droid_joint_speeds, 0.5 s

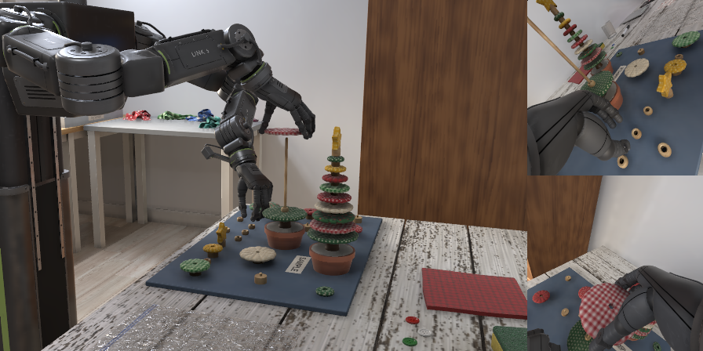R joints 75 34 -73 105 56 -67 68, 552 -13 257, -6 33 -94, 98 18 0, 81, tips 12 -9 104, 18 88 105, 3 87 105, -10 82 102, -23 81 90. L joints 65 41 -100 112 28 -46 67, 457 44 52, -3 -13 -99, -87 50 -3, 25, tips 13 -20 104, 20 -58 105, 5 -58 105, -8 -34 55, -18 -33 50. Torso joints 749. Base. Camera 843 -1085 409, -29 93 -22, 95 30 1

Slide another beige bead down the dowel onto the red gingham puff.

[-0.01, 0.00, 0.00, 0.00, -0.01, 0.00, 0.00, 0.15, 0.000, 0.000, 0.000, 0.000, 0.000, 0.000, 0.000, 0.000, 0.000, 0.000, 0.000, 0.000, 0.000, 0.000, 0.000, 0.00, 0.00, 0.00, 0.00, 0.00, 0.00, 0.00, 0.69, 0.000, 0.000, 0.000, 0.000, 0.000, 0.000, 0.000, 0.000, 0.000, 0.000, 0.000, 0.000, 0.000, 0.000, 0.000, 0.000, 0.000, 0.000, 0.000]
